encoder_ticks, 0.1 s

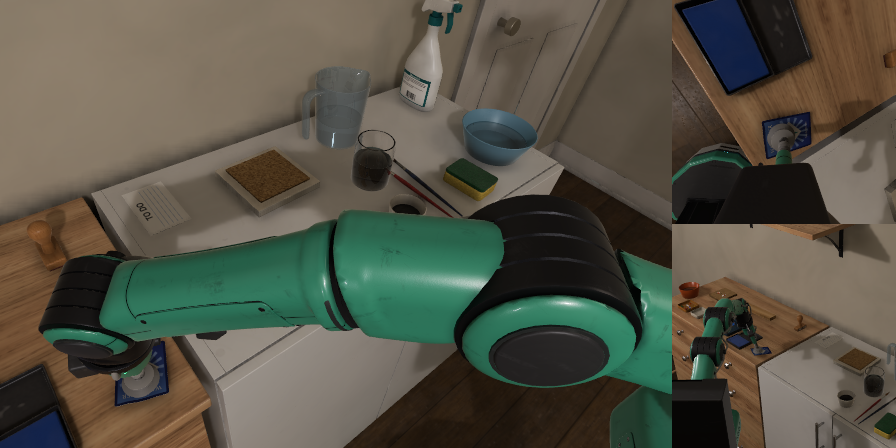R joints 4 58 9 49 -16 54 -20, 699 -98 860, 17 -23 -96, 40 -87 28, 0. Torso joints 676. Camera 474 158 1431, 0 -72 -70, -99 -9 9
2088,2710,2152,2603,1869,2661,1816,0,676

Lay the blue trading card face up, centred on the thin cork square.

2099,2619,2163,2666,1883,2659,1781,0,676
